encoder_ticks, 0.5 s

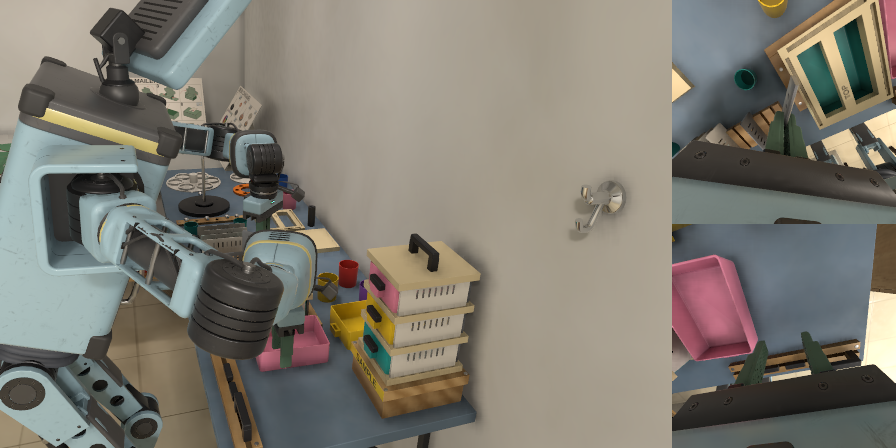R joints 109 69 -107 136 76 -77 68, 330 -286 92, 0 0 -100, 0 -100 0, 48. L joints 94 28 -78 119 79 -100 44, 383 81 145, 0 1 -100, -69 -72 0, 4. Torso joints 452. Base. Camera 83 -1117 738, 35 85 -40, 93 -35 6
3283,2836,835,3591,2911,1167,2823,48,3120,2367,1156,3399,2944,906,2554,4,452,0,0,2048

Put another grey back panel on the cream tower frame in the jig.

3283,2836,835,3591,2911,1167,2823,48,3146,2274,1140,3273,2941,923,2291,0,452,0,0,2048
